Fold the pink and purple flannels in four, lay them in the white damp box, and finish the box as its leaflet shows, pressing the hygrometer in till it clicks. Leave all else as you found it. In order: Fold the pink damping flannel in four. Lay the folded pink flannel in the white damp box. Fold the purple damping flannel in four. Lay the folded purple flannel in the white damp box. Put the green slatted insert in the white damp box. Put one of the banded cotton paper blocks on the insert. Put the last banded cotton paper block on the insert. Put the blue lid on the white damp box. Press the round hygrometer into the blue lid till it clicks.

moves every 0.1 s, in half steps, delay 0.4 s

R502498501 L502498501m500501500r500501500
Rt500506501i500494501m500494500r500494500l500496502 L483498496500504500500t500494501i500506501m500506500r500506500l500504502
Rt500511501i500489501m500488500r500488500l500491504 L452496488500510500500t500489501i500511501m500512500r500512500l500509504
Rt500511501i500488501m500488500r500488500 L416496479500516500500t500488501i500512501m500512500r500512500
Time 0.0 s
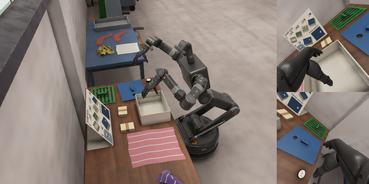C535 R489782760500600500402500480096t515488623i521606624m504606625r487607622l472604602e530765836 L504801659500600500598500520096t515512623i521394624m504394625r487393622l472396602e573787608

Rt500512500i500488500m500488500r500488500 L385496471500520500500t500487500i500512500m500512500r500512500l500504502
Rt500512500i500489500m500488500r500488500l501495503 L368496467499524502500t500488500i500511500m500512500r500512500l501505503
Rt500512500i500489500m500488500r500488500l501491503 L364496466500526503500t500488500i500511500m500512500r500512500l501510503e438494549
Rt500512500i500489500m500488500r500488500l501486503 L371496467500524503500t500487500i500511500m500512500r500512500l500515503e435486558
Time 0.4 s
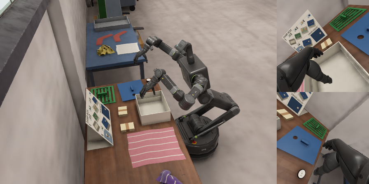C535 R489782760500600500402500480082t515498624i521595626m504596625r488596622l472597606e530765836 L495801657501600500599499514082t515502624i521405626m504404625r488404622l472403606e569787610

Rt500501500i500498500m500496500r500495500l500490501 L382494469499522504500t500499500i500500499m500500499r500505500l500510501
Rt500505500i500498500r500495500l500492500 L394494474499520504500t500494500i500503500m500501500r500505500l500507500
Rt500501500i500497500m500497500l500499500 L409494478499516504500t499500500i500503500m500503500l500501500
R503498500t500504500i500495500m500495500r500496500l500496500 L423494482499514502500t500497500m500504500r500504500l500504500
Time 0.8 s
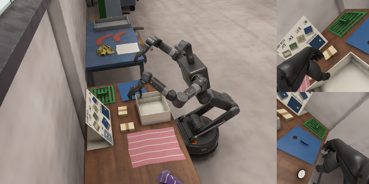C535 R488782760500600501402500480054t515512624i521581626m504581625r488581622l473587609e530765836 L468800650501600501600499497053t515487624i521419626m504419625r488419622l473414609e556786620

Rt500504500i500495500m500495500 L454496490499510502500t500496500i500505500m500505500
Rt500502500i500498500m500499500 Li500502500m500501500
Rt500510499i500494499m500498499 Lt501488498i500506499m500503499
Rt500502500i500499500m500499500 Lt500500499i500501500m500500501
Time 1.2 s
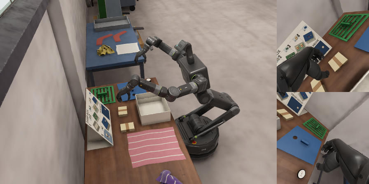C535 R488782760500600501402500480048t515515624i521578626m504578625r488577622l473580609e530765836 L451800645501600500599499486048t515484625i521422625m504421625r488423622l472420609e547783632

Lt500502500m500502500
hold
Ri500501500 Lt500502501
R503496500 L504496501
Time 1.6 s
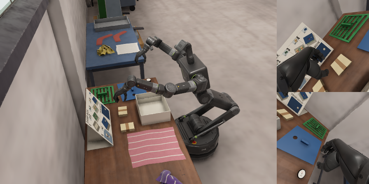C535 R489782760500600500402500480038t515521624i521572625m504575625r488575622l473577609e530765836 L446800645500600500598500482036t515477624i521427625m504424625r488425622l473423609e542780640

R504496501
hold
hold
hold
R501498498
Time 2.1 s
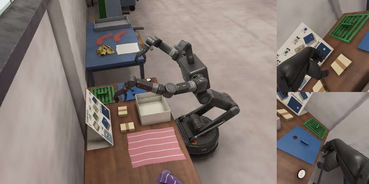C535 R489782760500600500402500480040t515520624i521574626m504574625r488575622l473577609e530765836 L446800645500600500598500483040t515481624i521426625m504426625r488425622l473423609e542780640

R502500494497500500500
R503502487494502498500
R504504477488502495500
R504504464481502492500e492502491
R503508453476504488500e495496490
R505510444472506484500e492498488
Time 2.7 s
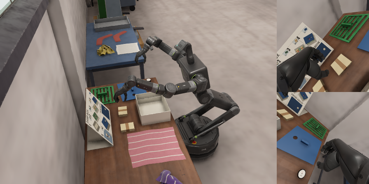C535 R489782760500600499402500480040t515519624i521574626m504574625r488575622l473577609e530765836 L446800645500600500598500483040t515481625i521426625m504426625r488425622l473423609e542780640

R507510433464510480500e486504483
R512508424460512476500e486504483
R513506417455514470500e484506481
R514502409450518463500e482506477
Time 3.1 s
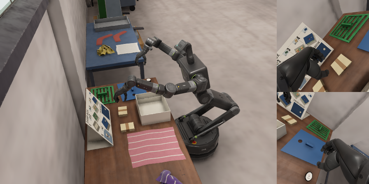C535 R489783753506599488402503482040t515519624i521574626m504574625r488575622l473577609e529765834 L446800645500600500598500483040t515481625i521426625m504426625r488425622l473423609e542780640

R515498405447522458500e481508476
R514494402445526451500e481508473
R512488402441528443500e480506470
R505482405440532434500e479510469
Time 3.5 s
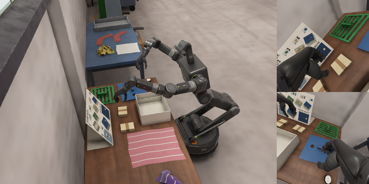C535 R492785737520590462402516487040t515519624i521574626m504574625r488575622l473577609e526765831 L446800645500600500598500483040t515481625i521426625m504426625r488425622l473423609e542780640

R499474408441536427500e479510466 L504494501
R490472413442538420500e477516465
R477470418440542413500e477516465
R465472426440544407500e478516464
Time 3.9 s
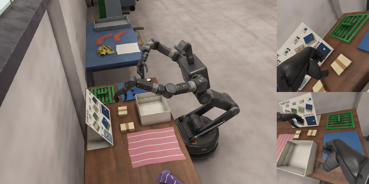C535 R495783716536558427411545492040t515519624i521574626m504574625r488575622l473577609e523767826 L446800645500600500598500483040t515481625i521426625m504426625r488425622l473423609e542780640

R451476438440546400500e480518465
R438482450440546394500e480520462
R427486459438546390500
R419488471435544388500
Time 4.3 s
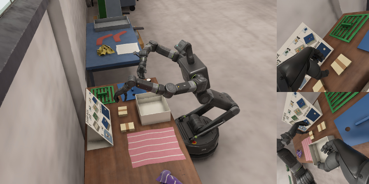C535 R492776696530503405445582485040t515519624i521574626m504574625r488575622l473577609e518769819 L446800644500600500598500483040t515481625i521426625m504426625r488425622l473423609e542780640

R414476485428544387500
R415456502419544385500
R423434517414540388500
R434426528412536397500
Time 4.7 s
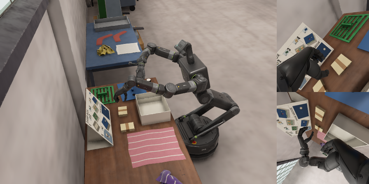C535 R478770685482456412502589455040t515519624i521574626m504574625r488575622l473577609e515772811 L447799644500600500598500483040t515481625i521426625m504426625r488425622l473423609e542780640

R446434533415532402500e499488473
R455450538418530405500e501484474
R466466537421528410500e502482476
R476486535426528411500e501488474
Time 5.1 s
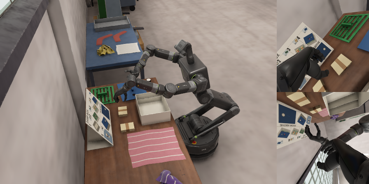C535 R456761686418462457536524410040t515519624i521574626m504574625r488575622l473577609e512772802 L446800644500600500598500483040t515481625i521426625m504426625r488425622l473423609e542780640

R484504531430530412500e500488472
R490526528434534413500e499494467
R491546524440540416500e498498462
R492558525449544421500e496502458
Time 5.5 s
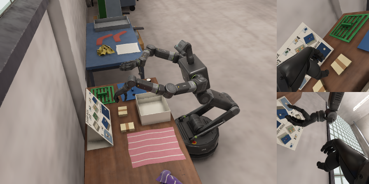C535 R446754694401510486508454411040t515519624i521574626m504574625r488575622l473577609e513769798 L446800644500600500598500483040t515481625i521426625m504426625r488425622l473423609e542780639

R496572523461546428500
R500580521470546436500
R507576519476546441500
R516574519483544446500
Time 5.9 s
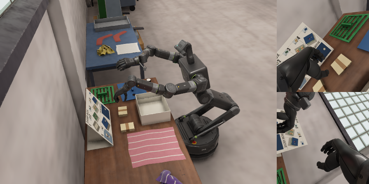C535 R444761699418556493459432439040t515519624i521574626m504574625r488575622l473577609e513768793 L446799644500600500598500483040t515481625i521426625m504426625r488425622l473423609e542780640

R521570515489540451500
R525564513492536457500
R527556512494532461500
R528546510497528466500
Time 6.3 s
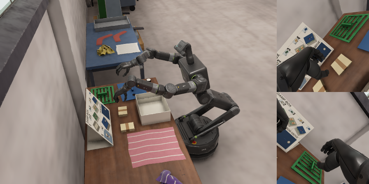C535 R445778703451587497416452475040t515519624i521574626m504574625r488575622l473577609e512771785 L446800644500600500598500483040t515481625i521426625m504426625r488425622l473423609e542780639

R528538508498522472500
R526528506498518477500
R520520507499514483500
R515514504500508487500
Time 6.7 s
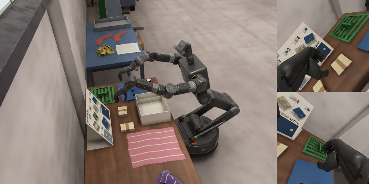C535 R452793706483599499401483504040t515519624i521574626m504574625r488575622l473577609e512775776 L446800644500600500598500483040t515481625i521426625m504426625r488425622l473423609e542780639

R507506504501504493500
hold
hold
hold
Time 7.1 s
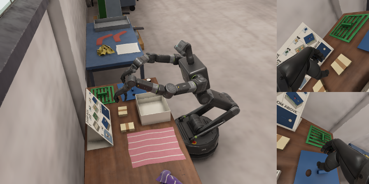C535 R456799707497600500401497515040t515519624i521574626m504574625r488575622l473577609e512776774 L447800644500600500598500483040t515481625i521426625m504426625r488425622l473423609e542780639

R503498503
B501501501
B504507505
B509517512
B514528520
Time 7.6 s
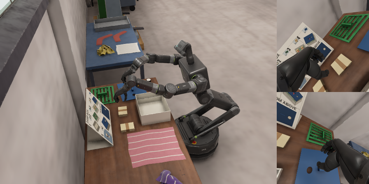C535 R457800707500600500401500517040t515519624i521574626m504574625r488575622l473577609e512776773 L447800644500600500598500483040t515481625i521426625m504426625r488425622l473423609e542780639

B519538527
B522546533
B525551537
B527555540
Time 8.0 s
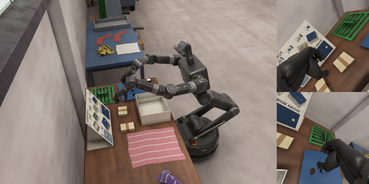C535 R456800699500600499401500515040t515519624i521574626m504574625r488575622l473577609e510777767 L447799637500600499599500485040t515481625i521426625m504426625r488425622l473423609e542780635

B528558542
B528558542
B527557541
B525552538
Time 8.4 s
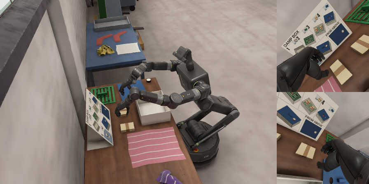C535 R456800659500600500400500504040t515519624i521574626m504574625r488575622l473577609e503777736 L453800596500600500600500495040t515481625i521426625m504426625r488425622l473423609e548780607

B522545533
B519537528
B515529521
B509518513
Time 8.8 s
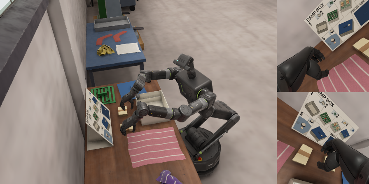C535 R461800612500600500400500492040t515519624i521574626m504574625r488575622l473577609e498776694 L466800548500600500600500508040t515481625i521426625m504426625r488425622l473423609e559780572

B504508505
hold
hold
L502500501
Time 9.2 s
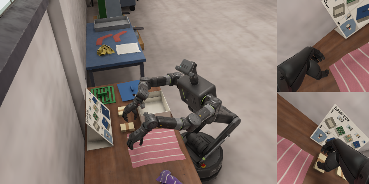C535 R467800582500600501401500484040t515519624i521574626m504574625r488575622l473577609e497776663 L478800519500600500599500516040t515481625i521426625m504426625r488425622l473423609e570780547

hold
hold
hold
R500496506
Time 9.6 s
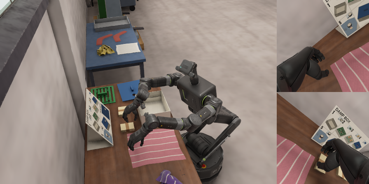C535 R467800583500600500401500484040t515519624i521574626m504574625r488575622l473577609e497776663 L478799520500600500599500516040t515481625i521426625m504426625r488425622l473423609e570780546

hold
hold
hold
R493526502 L494526500
